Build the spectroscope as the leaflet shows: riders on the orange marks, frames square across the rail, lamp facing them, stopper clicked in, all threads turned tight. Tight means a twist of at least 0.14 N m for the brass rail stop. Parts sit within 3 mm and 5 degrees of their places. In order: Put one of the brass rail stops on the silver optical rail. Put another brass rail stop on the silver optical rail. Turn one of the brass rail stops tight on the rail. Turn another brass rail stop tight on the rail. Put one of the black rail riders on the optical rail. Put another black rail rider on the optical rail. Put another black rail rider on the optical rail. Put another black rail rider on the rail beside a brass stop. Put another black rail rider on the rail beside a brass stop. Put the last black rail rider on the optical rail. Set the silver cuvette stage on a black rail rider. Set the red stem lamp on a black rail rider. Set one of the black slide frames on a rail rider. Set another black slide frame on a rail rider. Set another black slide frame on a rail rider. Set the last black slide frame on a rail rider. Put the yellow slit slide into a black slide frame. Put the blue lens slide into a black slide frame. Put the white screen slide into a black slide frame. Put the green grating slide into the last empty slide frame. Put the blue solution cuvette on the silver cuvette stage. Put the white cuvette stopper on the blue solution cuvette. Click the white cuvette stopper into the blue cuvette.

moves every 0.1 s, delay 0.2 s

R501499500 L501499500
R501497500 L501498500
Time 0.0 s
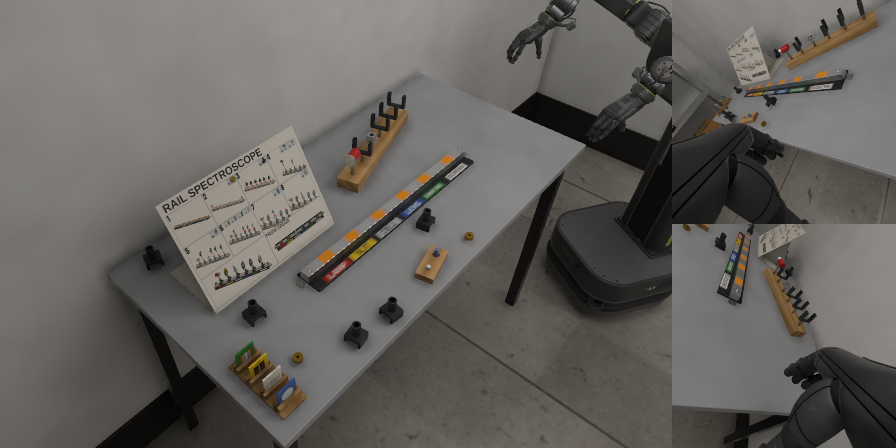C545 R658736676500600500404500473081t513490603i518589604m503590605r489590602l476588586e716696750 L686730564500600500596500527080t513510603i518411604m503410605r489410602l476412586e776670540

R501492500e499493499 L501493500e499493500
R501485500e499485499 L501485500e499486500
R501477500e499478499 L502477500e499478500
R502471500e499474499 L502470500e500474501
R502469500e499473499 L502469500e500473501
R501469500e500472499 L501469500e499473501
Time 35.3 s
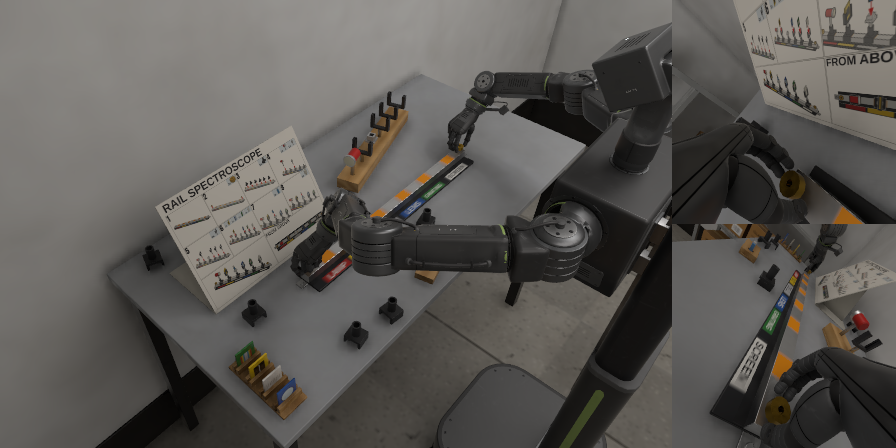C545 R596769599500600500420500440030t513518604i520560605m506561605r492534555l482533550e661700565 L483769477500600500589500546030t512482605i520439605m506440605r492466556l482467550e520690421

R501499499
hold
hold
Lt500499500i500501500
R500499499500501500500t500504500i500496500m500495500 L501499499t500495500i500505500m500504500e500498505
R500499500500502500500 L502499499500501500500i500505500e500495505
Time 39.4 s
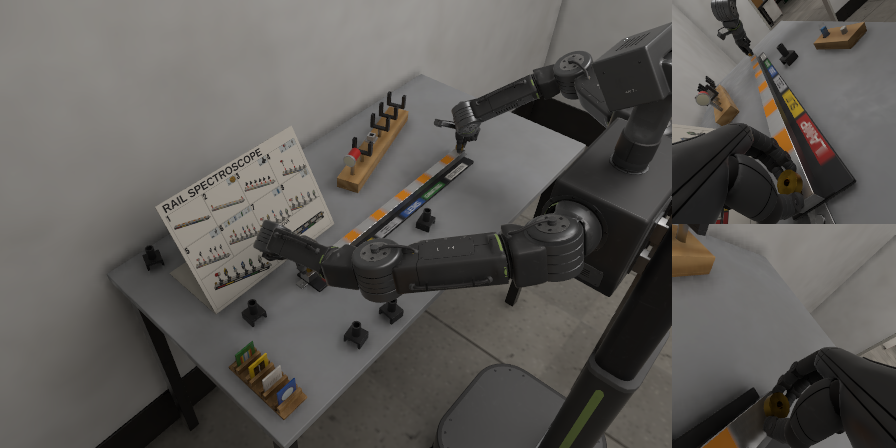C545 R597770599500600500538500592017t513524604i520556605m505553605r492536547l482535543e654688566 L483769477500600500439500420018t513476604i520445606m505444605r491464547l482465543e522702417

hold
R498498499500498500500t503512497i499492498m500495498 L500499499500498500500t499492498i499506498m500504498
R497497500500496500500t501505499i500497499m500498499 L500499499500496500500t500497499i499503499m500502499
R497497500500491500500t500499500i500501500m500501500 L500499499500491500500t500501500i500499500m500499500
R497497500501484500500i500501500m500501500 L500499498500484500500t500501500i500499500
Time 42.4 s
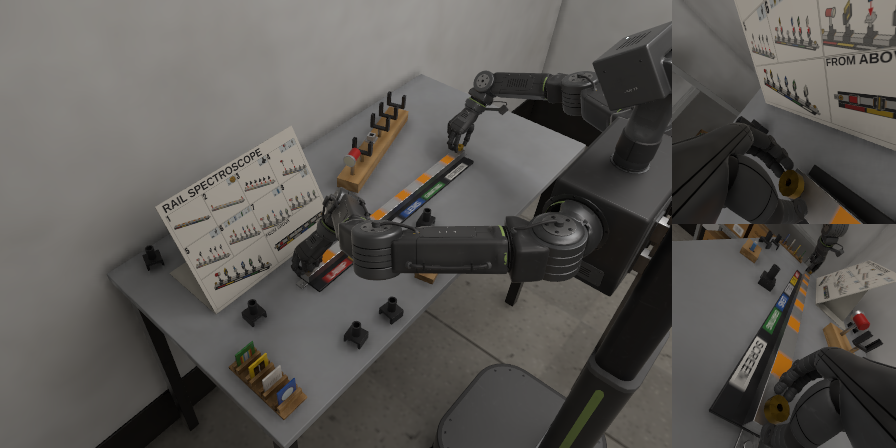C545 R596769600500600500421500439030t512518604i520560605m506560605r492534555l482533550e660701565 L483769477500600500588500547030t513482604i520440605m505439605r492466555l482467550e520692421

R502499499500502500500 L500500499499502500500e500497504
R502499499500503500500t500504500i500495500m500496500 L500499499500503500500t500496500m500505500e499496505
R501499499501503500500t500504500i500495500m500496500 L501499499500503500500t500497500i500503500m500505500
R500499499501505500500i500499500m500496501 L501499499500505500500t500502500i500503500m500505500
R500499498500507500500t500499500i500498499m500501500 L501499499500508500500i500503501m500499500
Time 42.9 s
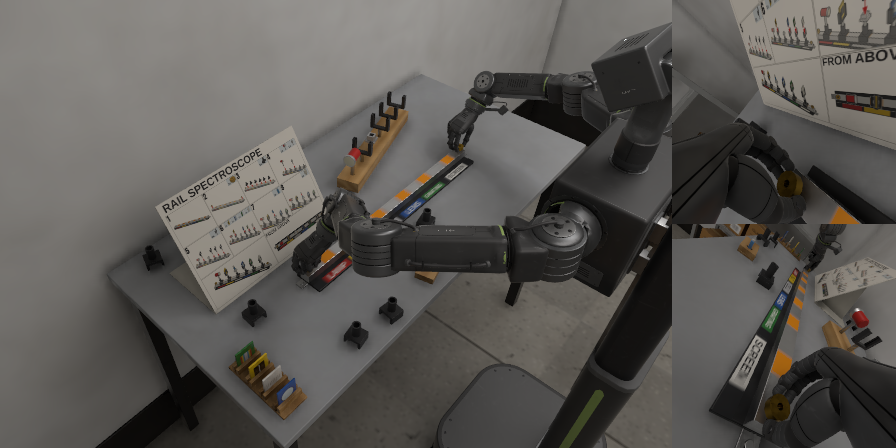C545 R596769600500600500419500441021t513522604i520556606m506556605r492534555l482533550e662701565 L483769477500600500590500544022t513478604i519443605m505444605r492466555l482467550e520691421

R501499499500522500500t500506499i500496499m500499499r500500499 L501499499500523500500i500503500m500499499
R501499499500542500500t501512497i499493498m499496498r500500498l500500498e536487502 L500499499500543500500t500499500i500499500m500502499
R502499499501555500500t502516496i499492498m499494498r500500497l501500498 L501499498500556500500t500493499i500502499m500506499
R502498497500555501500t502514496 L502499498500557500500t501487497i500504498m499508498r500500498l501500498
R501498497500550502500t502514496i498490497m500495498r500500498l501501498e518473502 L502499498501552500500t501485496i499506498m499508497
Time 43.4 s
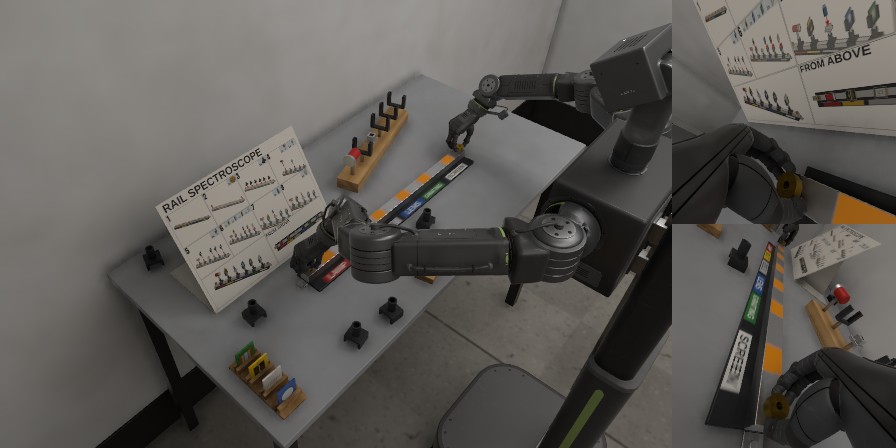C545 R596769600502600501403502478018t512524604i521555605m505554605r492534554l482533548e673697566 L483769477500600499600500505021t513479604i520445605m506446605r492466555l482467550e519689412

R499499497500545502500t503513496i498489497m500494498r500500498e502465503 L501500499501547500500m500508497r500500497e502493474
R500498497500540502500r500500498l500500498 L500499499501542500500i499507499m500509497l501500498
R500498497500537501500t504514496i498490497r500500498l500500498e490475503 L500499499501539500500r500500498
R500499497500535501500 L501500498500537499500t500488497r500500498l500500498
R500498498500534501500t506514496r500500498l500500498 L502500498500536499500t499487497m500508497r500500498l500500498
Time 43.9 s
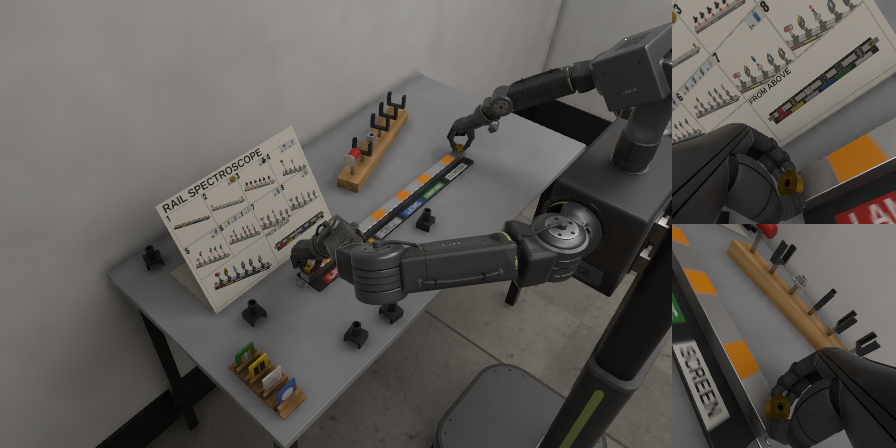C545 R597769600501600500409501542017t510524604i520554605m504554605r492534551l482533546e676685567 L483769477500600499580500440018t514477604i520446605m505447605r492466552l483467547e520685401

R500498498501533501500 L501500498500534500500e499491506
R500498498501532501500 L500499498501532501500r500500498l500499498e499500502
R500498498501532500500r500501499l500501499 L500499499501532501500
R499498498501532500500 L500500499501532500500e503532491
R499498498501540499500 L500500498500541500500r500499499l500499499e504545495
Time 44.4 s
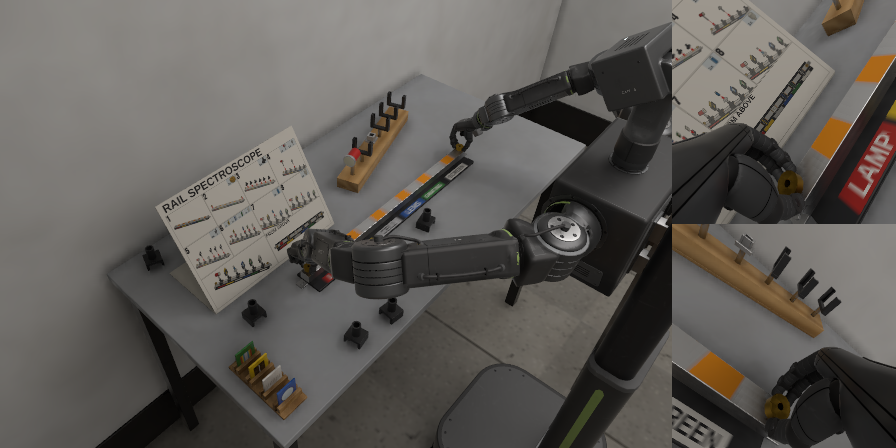C545 R597769600500600499439501580017t511524604i520555605m504554605r492534548l482534544e676687567 L483769477499600499541499409018t513477604i520446605m505447605r492466549l482467544e520684400

R498498498500549499500 L500500497500551500500
R498498499500559500500r499501499l500501499e454507500 L500500497501562499500
R498499498500566500500e444503497 L500500498501569499500
R498498498501557499500e447497495 L501500498502560499500t497488496i499508497r499499499l500499500
R498498498501536499500 L501499499501538499500
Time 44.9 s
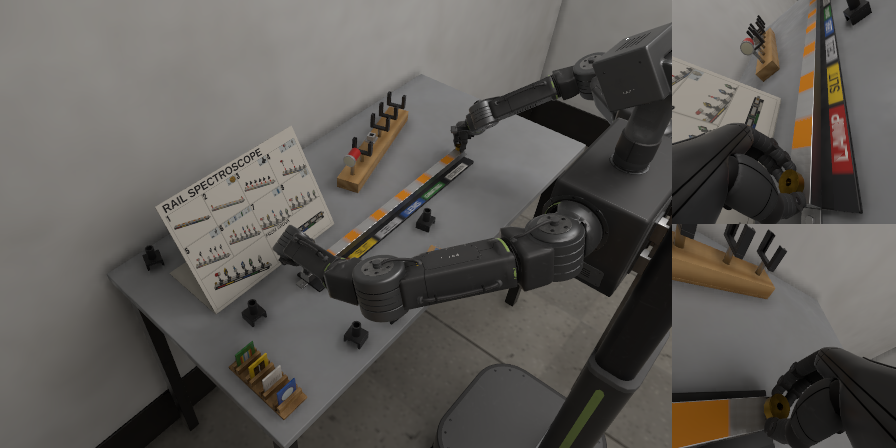C545 R597769600499600499518502598017t512524604i520555605m504553605r491535547l482535543e662690567 L483769477499600499458499409018t514476604i520445606m505446606r492466548l482466543e521699406

R499498498501516499500
L501499498
R499498499 L501499498499501500500
hold
R500499499500500500500
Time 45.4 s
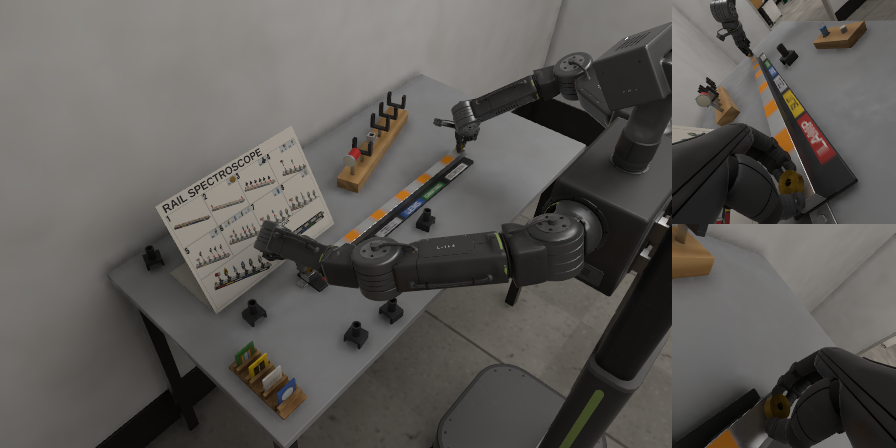C545 R597769599500600500539501592017t511524604i520555605m504554605r491535547l482535542e654689566 L483769477500600501439500421018t514476604i520445605m505446606r491465547l482465543e521702417

hold
hold
hold
R499498499500498499500t505512497i498491498m501495499r500501500 L500499498499498500500t498490497i499506498r500499499
R498498499500495499500t502505499i499496499m500498499e495497500 L500500498499496500500t499496499i499503500m500503499
R498498499500490499500t500499500i500501500m500501500r500499500 L500500497499491500500t500501500i500499500m500499500r500501500
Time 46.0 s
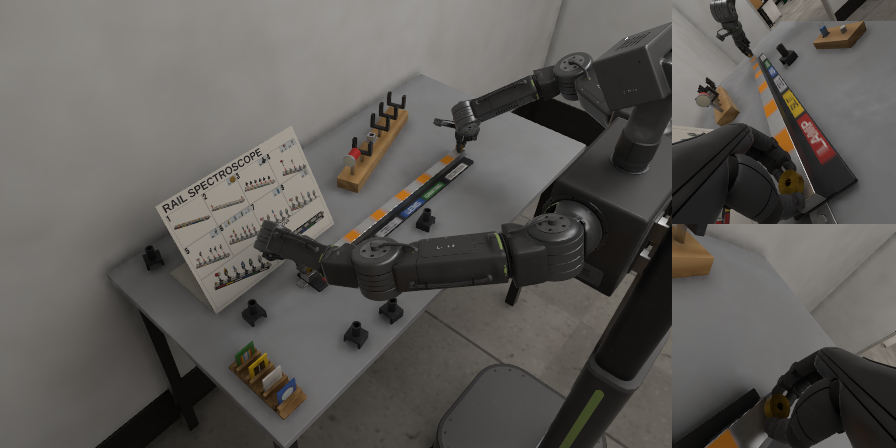C545 R597769599499600500539501592018t512524604i520555606m505554605r491535547l482535542e654689566 L483769477500600501439500421018t514476604i520445605m505447606r491464547l482465543e521702417

R498499499500484500500r500499500 L500500497499484500500t500501500i500499500r500501500
R499498499500467500500t500498500i500501500m500502500e521492503 L500500498499466500500t500502500i500498500m500498500e500490464
R500499499500450500500t500498500i500502500m500501500 L501500498500448500500t500502500i500498500m500498500
R502498498500444500500t500496500i500504500m500503500 L502499497500442500500t500504500i500497500m500496500
R503499498501447500500m500503499e540501501 L504498498501445500500t500503500e501476468
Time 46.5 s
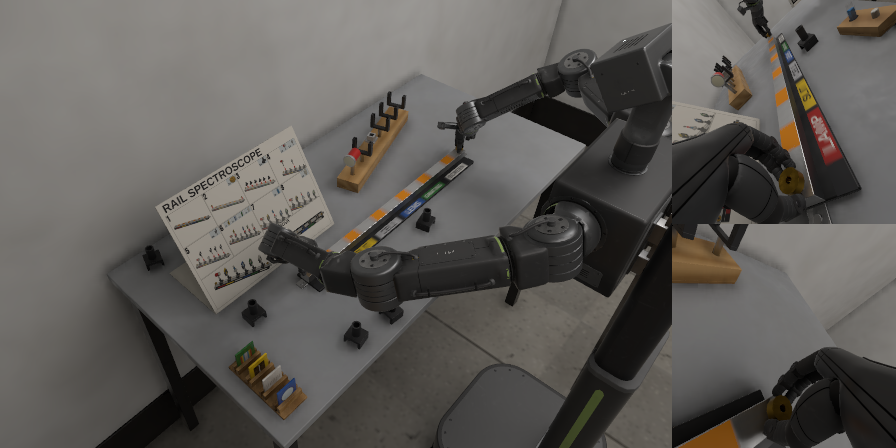C545 R596769600501600499496501600023t512521604i520558606m504557605r491535547l482535542e660686567 L482770477499600498479498402024t514479604i521441606m505443606r491465547l482465543e521699406

R503499499501452501500m500502499 L504498499501450500500i500498499
R502500501500456501500 L503499501502454500500i500500499
R501500501500458501500i500501500r500500502l500499501e522503498 L503499501502458500500m500498500r500500501l500500501e499486497
R501499501500460500500t501500500m501500501r500499503l500498504 L503498501502460500500i499501500r500501503l500502504
R502499500500461500500m501501501r500499506l500499503 L502498500501460500500t499500500m500499499l500501503
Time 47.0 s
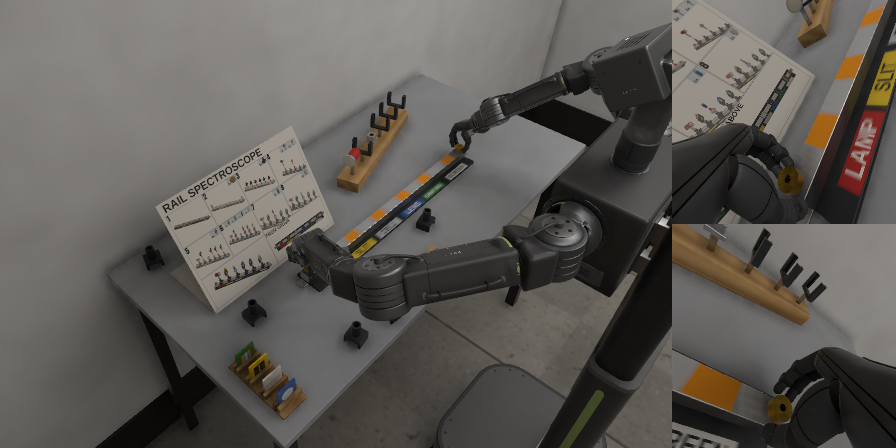C545 R596769599501600499434501575029t511519604i520561606m504560604r491535548l481535543e674686567 L483770477500600499547499412029t513481604i521440605m505440606r491465548l482465544e521689397

R502498500500463501500l501499505e498492501 L500498500501461501500r500501505l501502504
R501499501500464501500l501500503e499502500 L499498500501462501500i500500501r500500504l501501503
R500499502501466501500t500499500r500500502l500500502 L500499501500463501500
R500499502501463500500r500500502l500500501e506532497 L501499501500460501500r500500502
R501499501500455500500l500500501 L501499500500453501500r500500502l500500501
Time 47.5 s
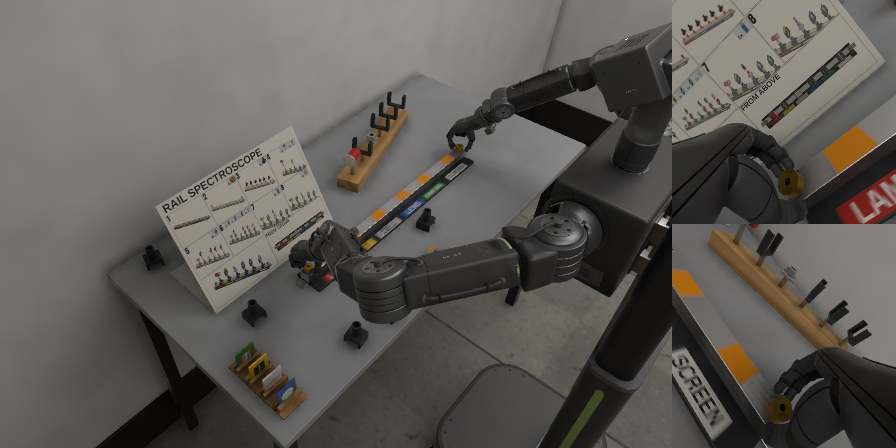C545 R596769599501600500406501535030t512519604i520561606m505561605r491534554l482534548e676686567 L483769477501600500584499446029t513482604i520440605m505439605r491466553l482467549e521692398

R502499500499447500500 L501499500500445501500l500500501
R501499498499439502500 L501500500500438500500e497504551
R500499498499436502500l500500501 L501501500499435499500e498492563
R499499498499451502500 L500499500499450500500
R499498498500472501500 Le501491532
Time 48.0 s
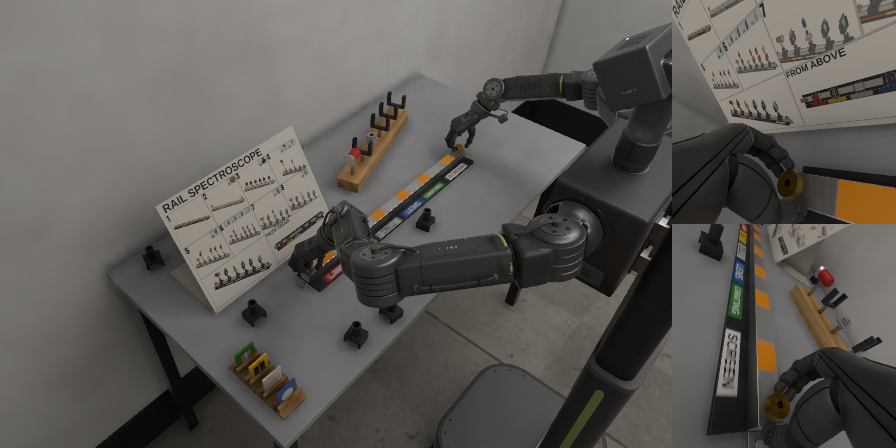C545 R597770600501600500412501452030t512518604i520561606m505561605r491534555l482533550e668699566 L483770477501600501595499531029t513482604i520440606m505439605r491466555l482467550e520694413

Rl501499500
L502498497499497500500
hold
hold
hold
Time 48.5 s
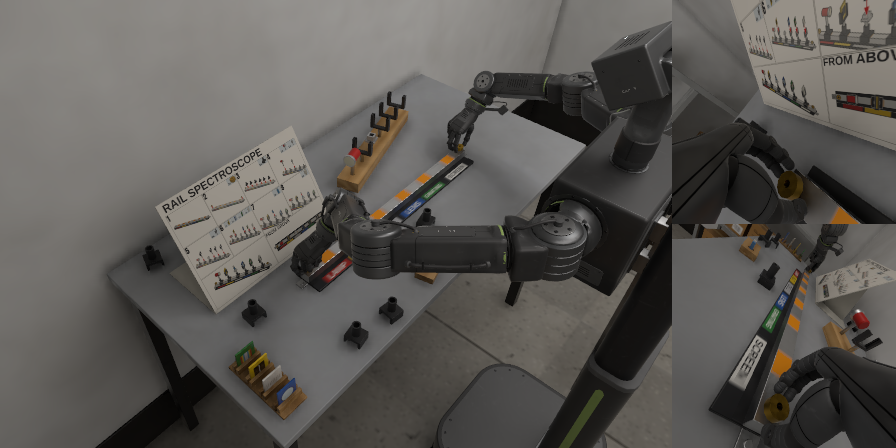C545 R597769600500600500420500439030t512518604i520561606m505561605r491534555l482533550e661701565 L483769477500600500589500546029t513482604i520440606m505439605r491466555l482467550e520692421

R500500499500501500500t500504500i500494500m500495500 L500500500500501500500t500496500i500506499m500504500
R501499498500502500500 L501499500501502500500e500494501
R501499498500503500500t500504501i500493500m500495500 L501498499501503500500t500496500i500506500m500504500e499494504
R501499498500504500500t500504501i500493500m500495500 L501498499501504500500t500497500i500504500m500504500e499492504
R501499499500506500500t500505500i500498499m500495500 L501499499500506500500t500499500i500499500m500504500
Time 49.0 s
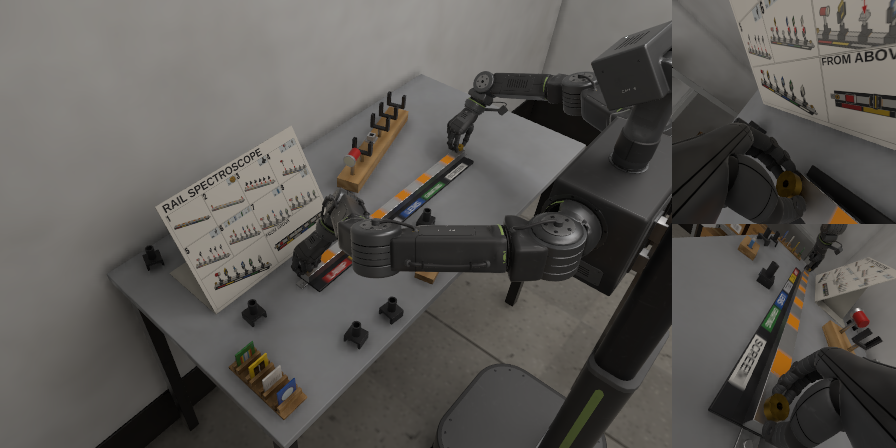C545 R596769600500600500419500441022t512521605i520555606m505555606r491534555l482533550e661701565 L483769477500600500590500544021t513478604i520445605m505443605r491466555l482467550e520691421

R501499499500512500500t500500499 L501499499500512500500t500501500m500502500
R501499499500530500500t501508498i499494499m500498499 L501500499500531500500t500495499i499504499m500501499
R501499499500548500500t502514496i499490498m500495497r500500498l500500498 L501499499500550500500t501490497i499507498m500503498r500500498l500500498
R502499498500556501500t502518495i498489497m500493496e540480502 L501499498500557500500t500491498i499506499l501500498
R501498498500554502500r500500497l501500498 L501499497501555501500t500490498m500504499r500500497
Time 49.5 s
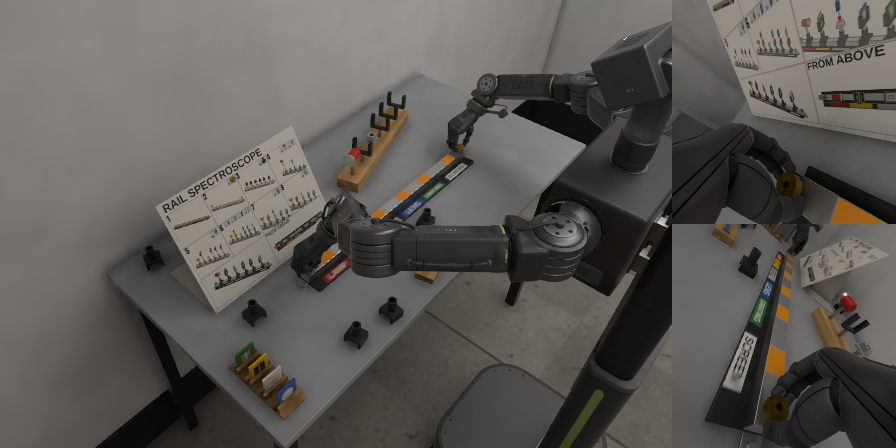C545 R596770600502600500405502467018t511523604i521554606m505553605r492534555l482533549e670699566 L483769477501600500599499515019t513478604i520447605m505445605r491466555l482467549e519688415

R501498497500549502500l501500498 L501499498501550500500t499488497i499506499m500505499l501499498
R500498497500544502500t505515496r500500498e501467503 L500499498501546500500t499487496i499507498m500506498r500500498
R500498497500539501500r500500498l500500498 L500499498501542500500t499487496i499508498r500500498l500500498
R500498497500537501500e493483502 L500499498501540500500r500500498l500500498
R500498497500536501500r500500498l500500498 L500499498501538500500t498487496r500500498
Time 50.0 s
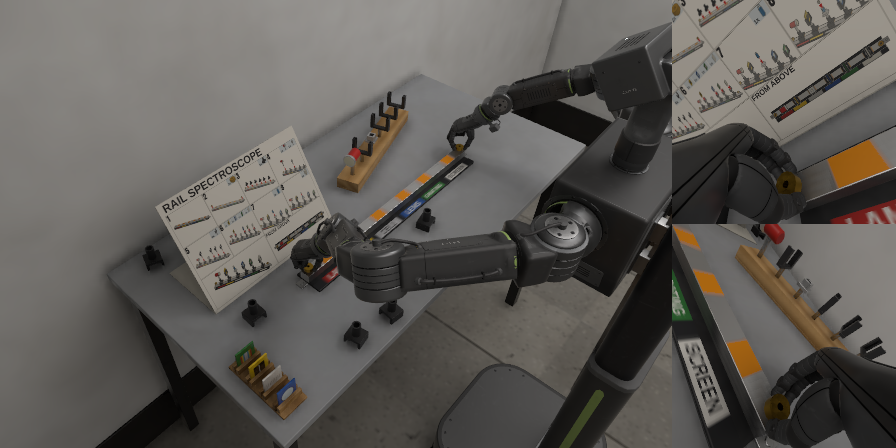C545 R597770600501600499410501543017t510524604i520554606m506553605r492533551l482533546e677687567 L483770477501600499580499440018t514476604i520447605m505445605r492466551l482467546e520686402

R500498497501535501500 L500499497500536500500e499490505
R499498497501533501500 L499499497500533501500r500499498l500499498e499496503
R499497498501532501500t507515496i498489497m499492497r500501498l500501499 L498499498501532501500e502515495
R499497498501531500500 L498499498501532501500
R499498497501536500500 L498499498501537500500e504540493
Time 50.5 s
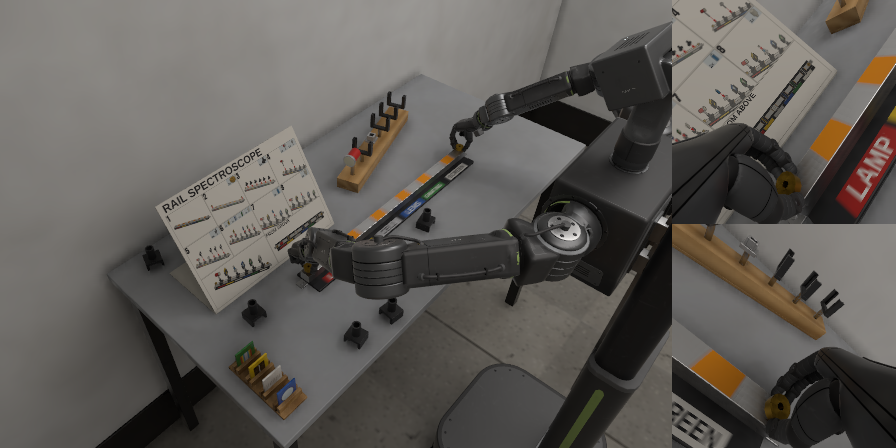C545 R597770600500600499437501578017t510524604i520554606m505554605r492533549l482533544e676688567 L483770477500600498544499410018t514477604i520447605m505445605r492465548l482466544e520684400

R498498498500545500500 L498499498500547499500r500499499l500499499
R497498498500555500500i498487496r500501499l500501499 L498499498501557499500
R497499498500563500500e447504499 L498499498501565499500
R497499497500563499500e440495496 L499499499502565499500e501522564
R497498498501545499500 L499499499502547498500
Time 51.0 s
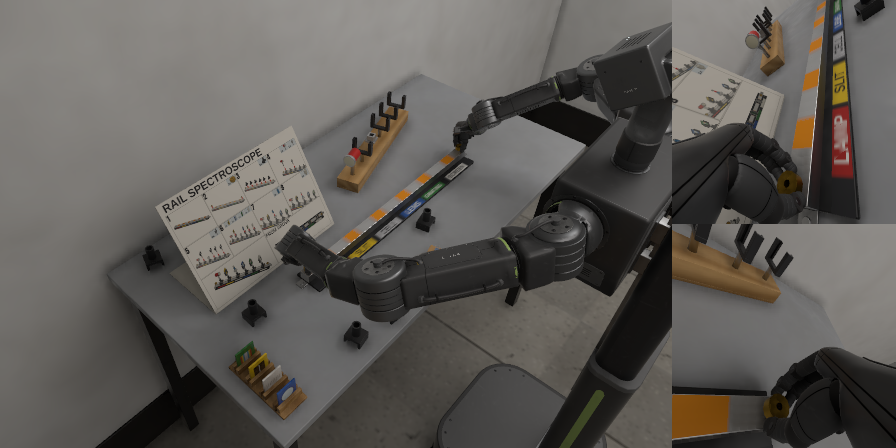C545 R597770600499600499500501600017t512524605i521554606m504553605r492535547l482535543e665691567 L483769477499600498475498403018t515476604i521446606m505445605r492465547l482465542e521698405

R497497498 Lt496489497i498509497r500499499
Rt505516495m500494497r499501500
hold
hold
R500499499 L500500499
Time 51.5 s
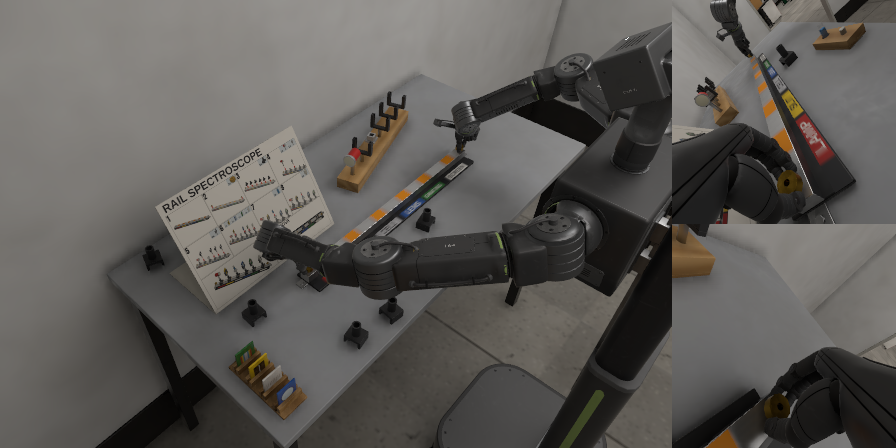C545 R597770599500600500538500592017t511524604i521554606m504553605r491536547l482535543e654690566 L483769477500600500439500421018t514476604i521446606m505445605r492464547l482465542e522702418

hold
hold
hold
R498498499500498500500t504512497i498490497m501495499 L499499499500498500500t497491497i499507498m500505498
R497498499500496500500t502505499i499496499m500498499e496497500 L499499499500495500500t499496499i499503499m500502499
R497498499500491500500t500499500i500501500m500501500e500494500 L499499500500491500500t500501500i500499500m500499500
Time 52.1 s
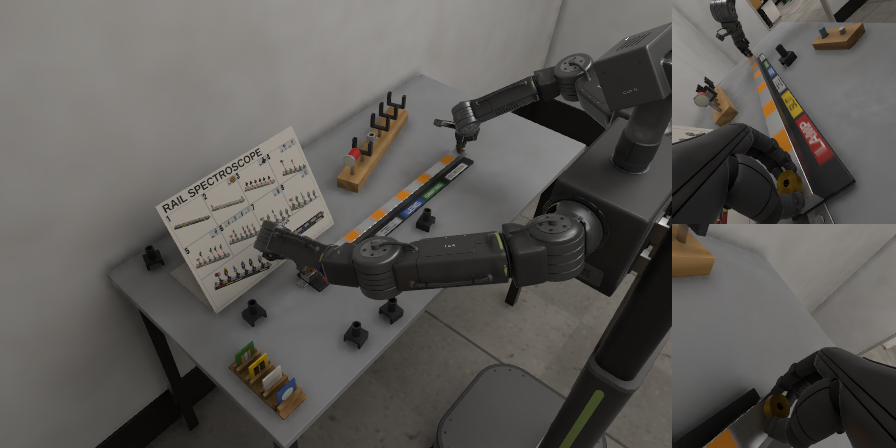C545 R597770599500600500538500593017t512524605i521554606m505553605r491536547l482535543e654690566 L483769477500600500439500421018t514476604i521446606m505445605r492464547l482465542e521702418

R497498499500484500500t500499500i500501500 L499499500500484500500t500501500m500499500
R499499499500467500500t500498500i500501500m500501500 L499500499500466500500t500502500i500499500m500498500
R501499499500450500500t500498500i500502500m500501500 L501500498500448501500t500502500i500498500m500497500
R502498498500444501500t500495500i500506500m500504500r500500501l500500501 L503498497501442501500t500504500i499497500m500496500
R502498498501447501500t501495500i499506499m500506499l500500502 L504497498502445501500t500502500m500498500
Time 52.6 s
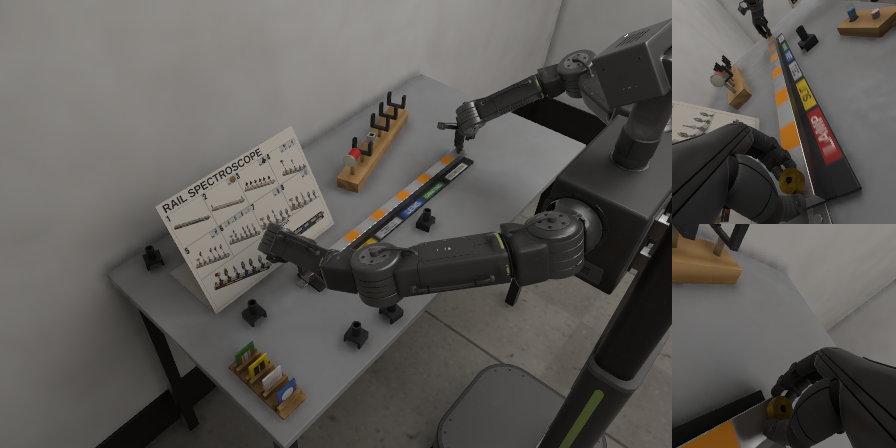C545 R596770600500600499496501600023t511521605i521557606m504557606r491536547l482535543e660687567 L482770477499600498479498402024t514479604i521442606m505442605r492464547l482465542e521699407

R502499499500452501500t501497500i499504499m501504500r500498505l500499502 L503498500502450500500e498474483
R501499500500456500500i499501499m501501500r500499503l501498505 L502499501502455499500i500500499
R501499501500459500500l500499503 L503499501502458499500t500501500i500499499r500501501l500500501
R502499501500461501500t500501500i500499500r500500502l500500503 L503498500501460499500t499501500i500499500m500499500r500501503l500501503
R502499500500462501500 L503498500501461500500r500502506l501502505
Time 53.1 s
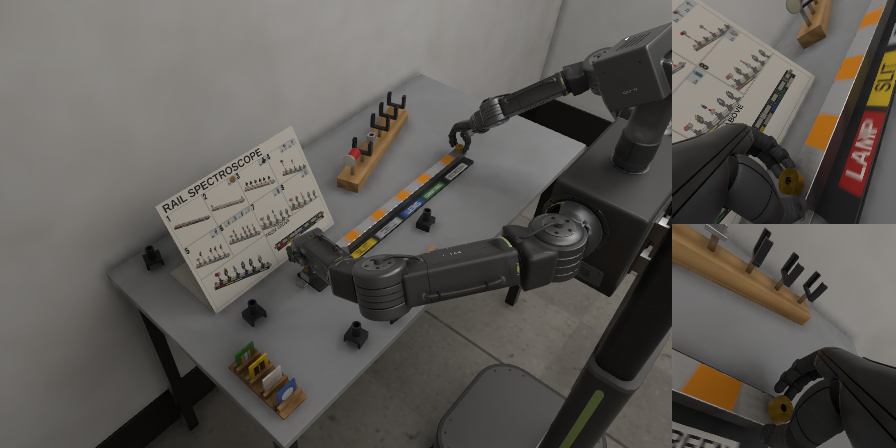C545 R596770599501600499434501575031t512517605i520561605m505561605r491534551l482533547e674686567 L483770477501600499547499412028t514481604i520440605m505440605r492464547l482465543e521689398

R501498500500464501500l501499502e498491500 L501498500501462501500r500500504l501503504
R500498501501467501500r500500502l501499502e498499500 L500499500501464502500r500500502l500501504
R500498502501468501500l501500501 L499499500501465501500t500501500r500500502l500500503
R500499501501467500500r500500502e507528498 L500499500500465501500l500500502
R501499500500459500500e504542497 L500499500500458500500
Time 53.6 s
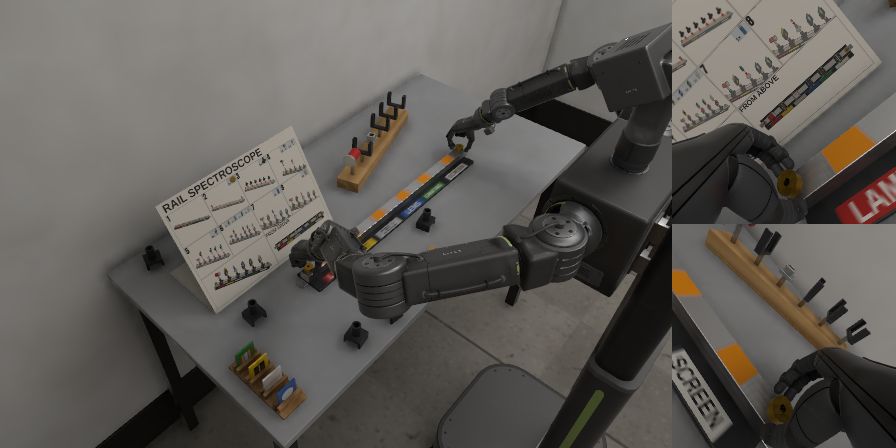C545 R596770600501600500407501537030t512518605i520561605m505561605r491534554l482533550e675684567 L483770477500600500583499444029t513481604i520439606m505439605r492465552l482467549e521690399

R502499499499449500500 L501499501500448500500r500500502
R502499499499440501500 L501500500500439500500e498511545
R500498499499434502500 L501500501499433500500e499499560
R499498498499445502500 L501500501499444500500r500501501e501491555
R499499497499466501500 L501499500499465501500
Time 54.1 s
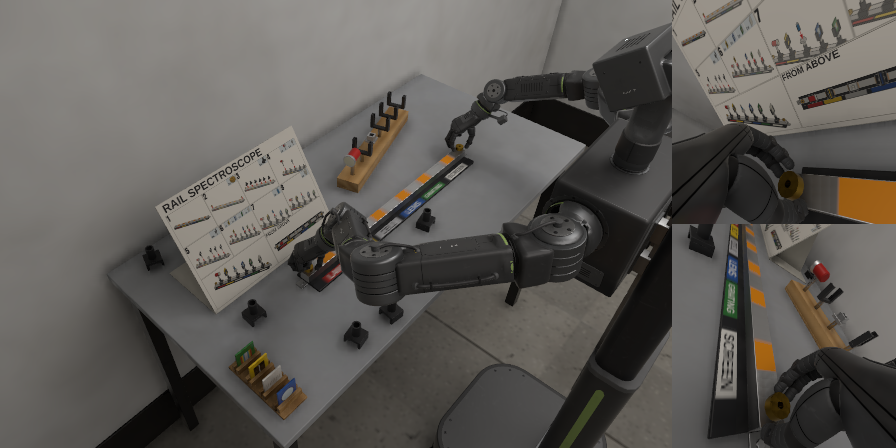C545 R597769600502600500406502465030t512518605i520561605m505561605r491534555l482533550e669699566 L483770477501600501599499517030t513482604i520439606m505439605r492465555l482467550e520693412

R500498497500486500500
hold
hold
hold
R500500500501501500500t500504500i500497500m500497500 L500500499499501500500t500498500i500504499m500503500e500497504
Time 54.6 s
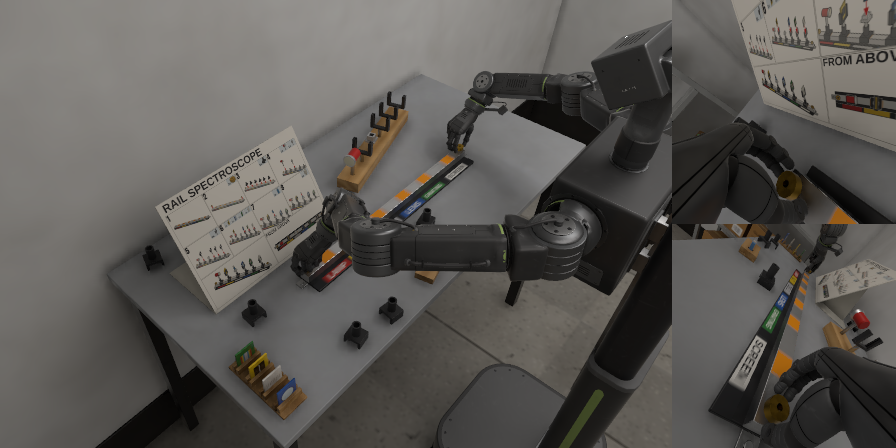C545 R596769600500600500420500439030t512518605i520561605m505561605r491534555l482533550e660701565 L483769477500600500589500546030t513482604i520439606m505439605r492466556l482467550e520691421

R500500500501502500500t500505500i500495500m500495500 L500499499499502500500t500496500i500506499m500504500e500493503
R501499499501503500500t500505500i500495500m500495500 L500499499500503500500i500506500m500504500e500492502
R502498498500503500500t500505500i500495500m500495500 L501498499500504500500t500496500m500505500e500493501
R501498498500506500500t500500499m500495500 L501499498500506500500t500497500i500504500m500505500e500495499
R501499498500512500500t500499500i500499500m500497500 L501499498500512500500t499502500i499500500m500502500
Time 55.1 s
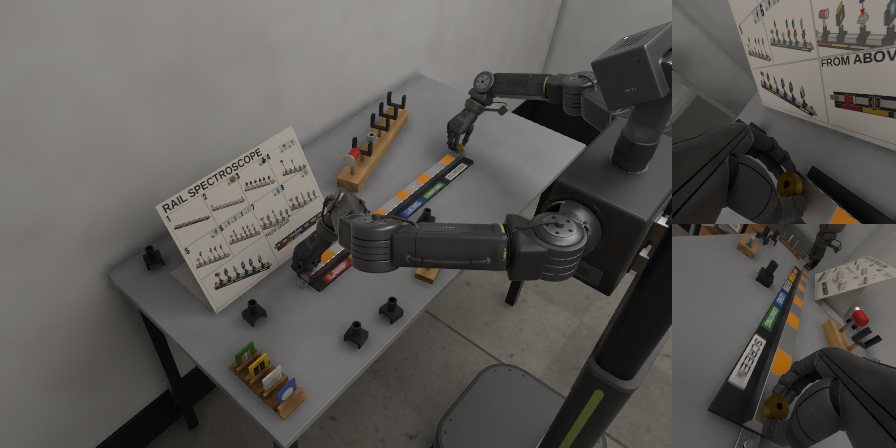C545 R596769600500600500419500442021t512522605i520556606m505556605r491534555l482533550e662700565 L483769477500600500590500543021t513479604i520445605m505444605r492466556l482467550e520689422

R501499499500530500500t501507498i500497499m500498499 L501500498500531499500t500496499i499503499m500502499
R502499499501548500500t502515497i499495499m500497498r500500498l500500498 L501500498500550499500t500489497i499505498m500504498r500500498l500500498
R502498498501556500500t502518495i499492498m500494497 L501499498500557500500t501484496i499507498m500505498l501500498
R501498497500554501500i498491497r500500498 L501498498501555500500r500500497
R500498497500549502500t503513496i498490497m500493497r500500498l501500498e513473503 L501498498501550500500i499508498m500506498l501499498
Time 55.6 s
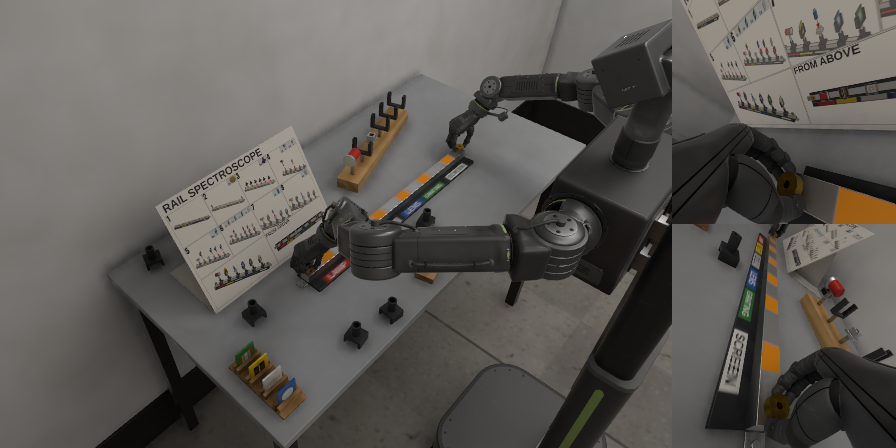C545 R597770600503600501401503484018t512525604i521556606m505555605r491534554l482533548e674696566 L483770477501600499600499497019t514477604i520446605m505446605r492466554l482467548e519687411

R499498497500544502500t504513496r500500498 L500498498501546500500i499509498r500500498
R500498497500540502500r500500498l501500498e495472503 L500499498501543500500r500500498l500500498e503501477
R500498497500538502500 L501499498501541500500t499488496r500500498l500500498
R499498497500536501500t504514496r500500498l500500498 L501499498501539500500
R499498497501535501500 L501499498501537500500r499500498l500500498
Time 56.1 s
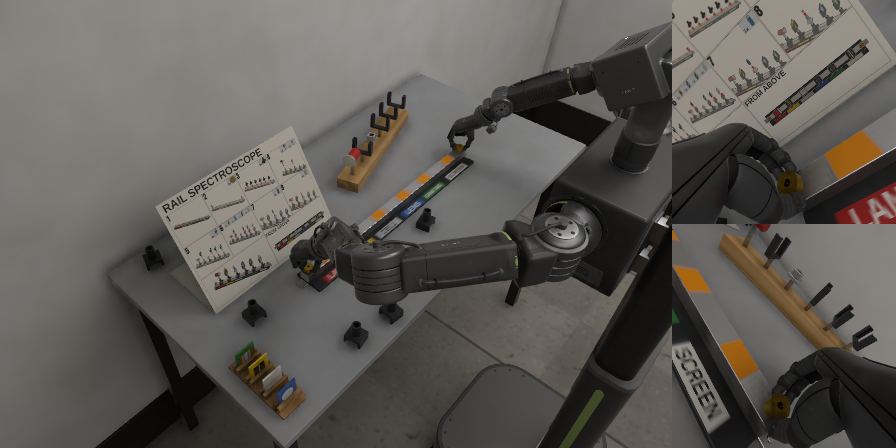C545 R597770600501600499415502552017t511525604i520555605m505554605r491534551l483533546e677686567 L483770477501600499572499430018t513476604i520446606m505445605r492466551l482467545e520686400

R499497498501534501500 L500499498501534500500e499495505
R499497498501533501500t506514496r500501498l500501498 L499498498501532501500e501514497
R499497498501532501500e486506501 L499498499501532501500t501488497r500499498l500499499
R498498498501538500500 L499498498500539500500e504541495
R498498498500548500500 L499498498500550500500
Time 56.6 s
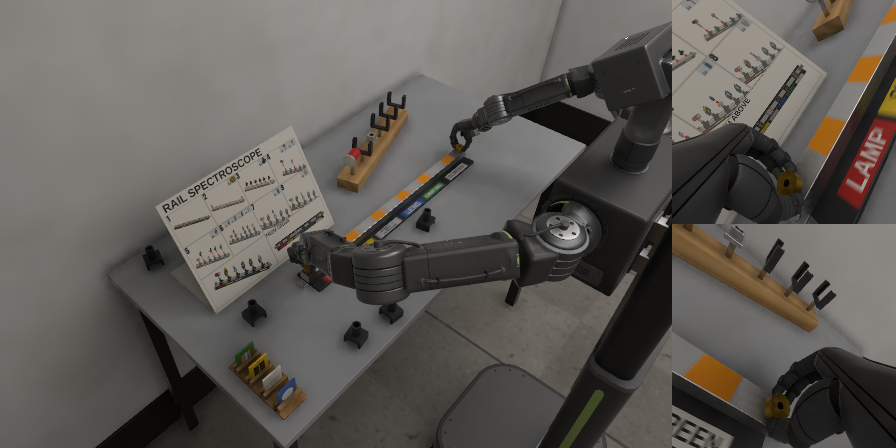C545 R597770600500600499450501586018t512525604i520555606m505554605r492535548l482534543e676690567 L483770477499600499530499405018t513476604i520446606m505445605r492466548l482466543e521687399

R498498498500557500500r500501499l500501500e458507500 L499499497501560499500
R498498498500564500500e446501498 L499499498502567499500
R497498498501560499500e442494496 L500499499502562498500
R497497498501541499500 L501499499502542499500
R498497499
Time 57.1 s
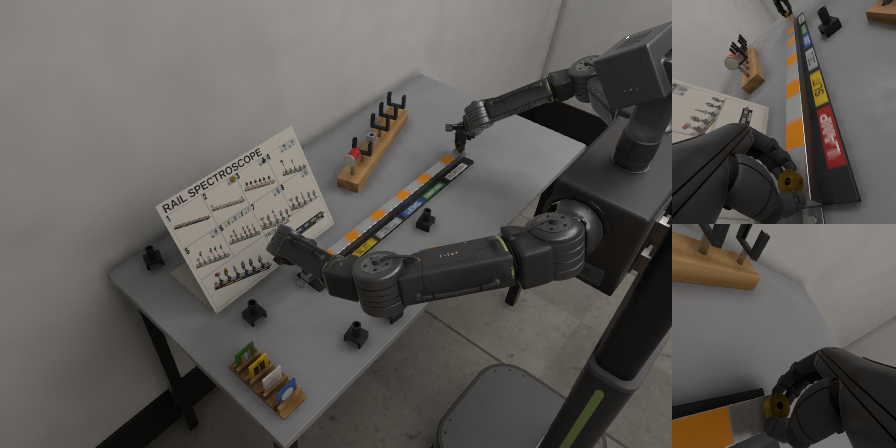C545 R597770599499600498522502598018t512524604i520555605m505554605r492536547l482535543e659691567 L483770477499600499454499411018t515475604i520444606m505445605r492466548l482466543e521700411

Lt498489497i498511497r500499499l500499500
hold
Lt498490497i499509497
R500499499 Lt499488496i499510497r500499500
hold
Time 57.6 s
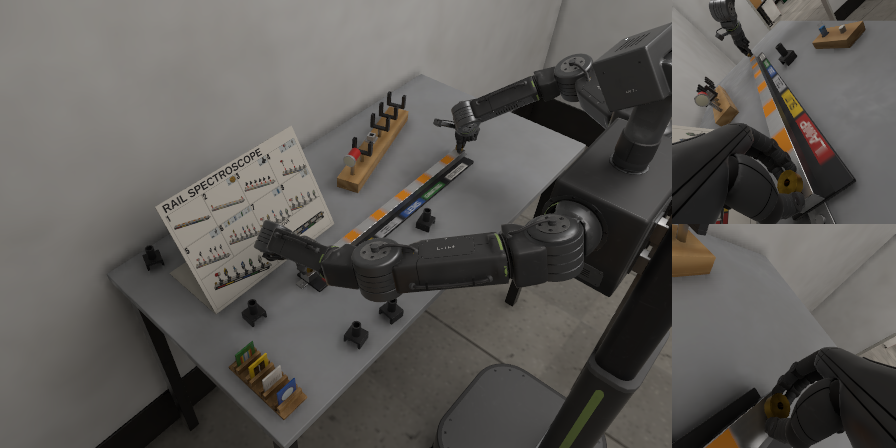C545 R597770599500600499538501592018t511524604i520555606m505554605r492536547l482535543e654690566 L483769477499600500439500421018t513476604i520445606m505445605r492465547l482465543e521702417

Li498509497
hold
R500499499
hold
hold
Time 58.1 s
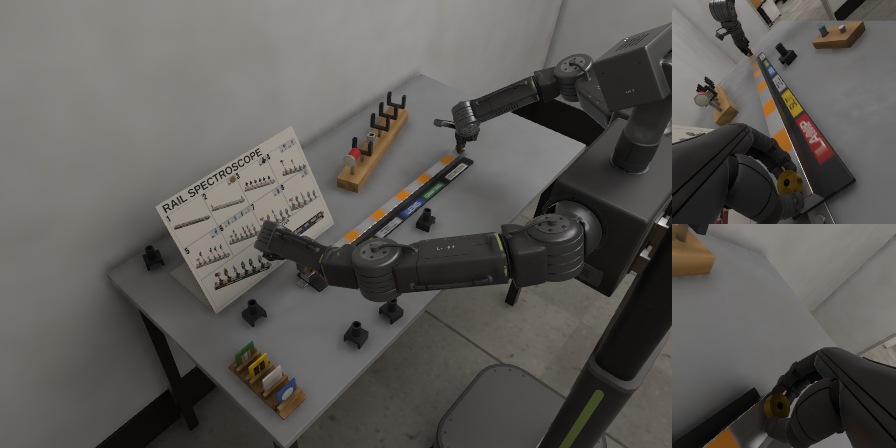C545 R597770599500600499538501592018t512524604i520555606m505554605r492536547l482535543e655690566 L483770477499600500439500421018t513476604i520445606m505445605r492464547l482465543e521702417

R500499499
hold
R500499499500499500500t503508498i499495499m500497499 Lt500494498i499505498m500504498
R498498499500498500500t500501500i500499500m500499500 L500499498500498500500t500499500i500501500m500501500
R498498499500494500500t500499500i500501500m500501500e498494500 L500499498500494500500t500501500i500499500m500499500
R498498499500489500500t500498500i500501500m500502500 L500499499500489500500t500502500i500499500m500499500
R499498499500477500500i500502500m500502500 L500499499500477500500t500502500i500498500m500498500
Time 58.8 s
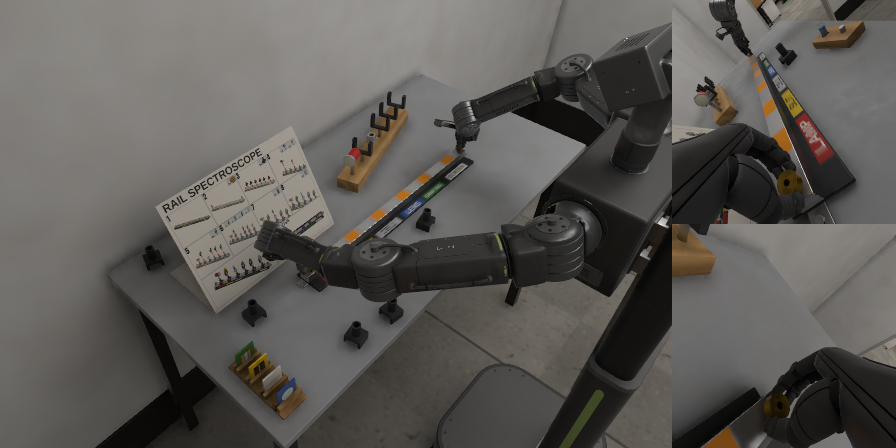C545 R597770599500600499537501593019t512523605i520556606m505555605r492536547l482535543e655690566 L483770477499600500440500420020t513477604i520444606m506444606r492464547l482465543e521702416

R500499499500459500500t500497500i500503500m500502500 L500499499500458500500t500503500i500498500m500498500
R501499499501447500500t500496500i500504500m500503500r500499502l500500501e537492503 L501499498500445500500t500503500i499497500m500497500e501484451
R502498499501445500500t501496500m500503499r500499503l500500503 L503498498501443500500i499497500
R503499499500449500500t501498500l500498504 L504498499502447500500
R502499500500453500500m500501500r500499505l500499502e531500499 L503498500502451500500
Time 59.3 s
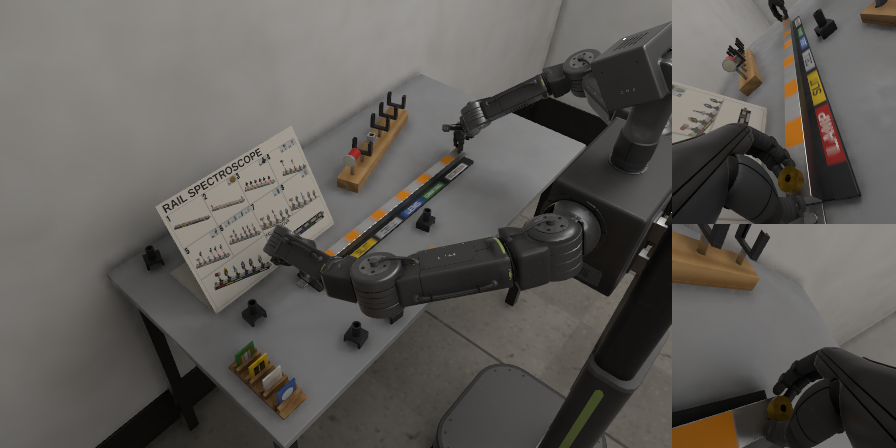C545 R596769599501600500481500598029t512519604i520561606m505560605r492535549l482535544e665686567 L482770476499600498494498400028t513480604i520439606m506440606r492464547l482465543e521697400

R501500500500457501500l501498503 L503499501502455500500m500499500r500500501l500500501e499480494
R502500500500459501500i500499499r500500504e520500498 L503499501502458500500t500501500i500501499l500502502
R502499499499460501500r500500502l501499502 L503499501501459500500r500502505l501503503e501504498
R502499499499461501500l500500502 L501498501501460501500r500501503l500501503
R501498501500464501500r500500501 L499498500501462501500l500500502
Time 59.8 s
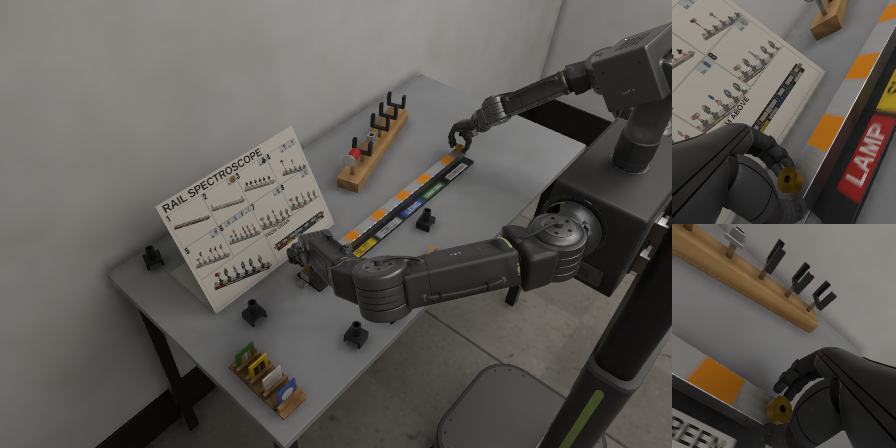C545 R596770599501600500430501571030t513518604i520560605m505561605r492534554l482533548e675685567 L483770476501600499552498415029t513481604i520439605m506439606r492464548l482466544e521690396

R500498502501466501500e499505500 L499498500501463502500r500500502l500500502e500508506
R500498502501467501500 L500499500501464501500
R501499501501461500500e507538497 L501499501500459501500
R502499501500452500500 L501499500500451500500r500500502l500500501
R502499500500443501500 L501499500500442500500l500500501e497509542
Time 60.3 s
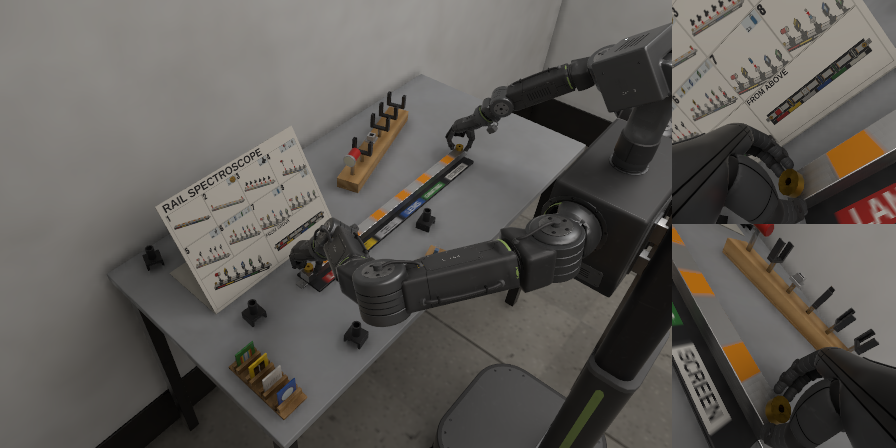C545 R596770600502600500404502526030t513518604i520560605m505561605r492534556l482533550e676689567 L483770477500600500589500455030t513481604i520439605m506439606r492466553l482467548e521695399

R501499499499436502500 L501500500500434500500l500500501e497500556
R499499498499440502500 L501500500499439500500r500500501l500500501e498488561
R499499498499460501500 L500499500499458500500l501500501
R499498498500480501500
L501498498499493500500r500500501
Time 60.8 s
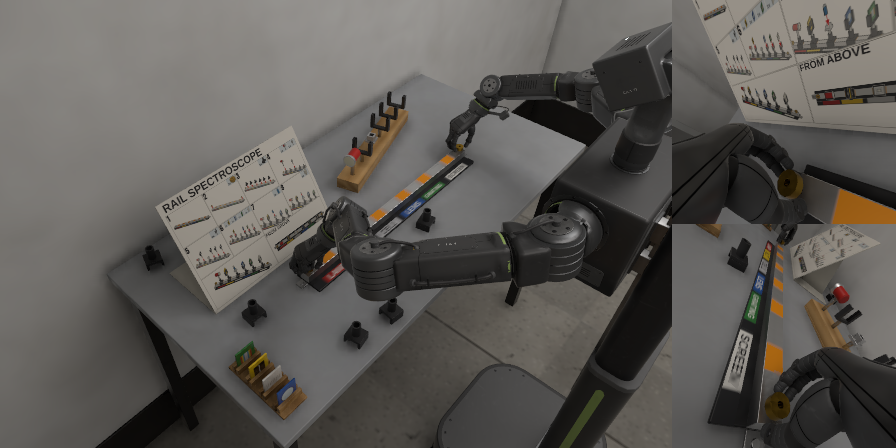C545 R597770600500600500415500447030t513518604i520560605m505561605r492534556l482533550e662700565 L483770477501600501593499536030t513481604i520439605m506439606r492466555l482467549e520693418

R501497497
hold
hold
R500500500500501499500t500502500m500498500 L500500500500501500500i500501500m500503499e500496504
R500500499500502499500t500505500i500496500m500495500 L501500500500502500500t500496500i500504500m500506499e500494503
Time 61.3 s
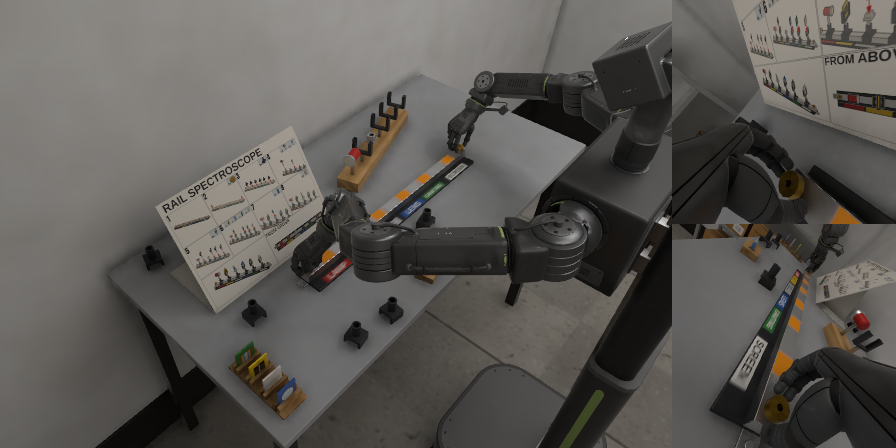C545 R597769600500600500421500439030t513518604i520560605m505561605r492534556l482533550e661701565 L483769477500600500589500546030t513481604i520439605m506439606r492466555l483467550e520693420

R500499499500503499500m500495500 L501499499500503500500e499495504
R501499498500504500500t500505500m500495500 L501499499500504500500i500504500m500505500
R501499498500506500500t500499500i500496500m500495500 L501499499500506500500t500497500i500504500m500504500
R501499498500512500500t500499500m500495500 L501499499500512500500t500502500i500504500m500499500
R501499499500530500500i500496501m500500499 L501499499500531500500i500502500
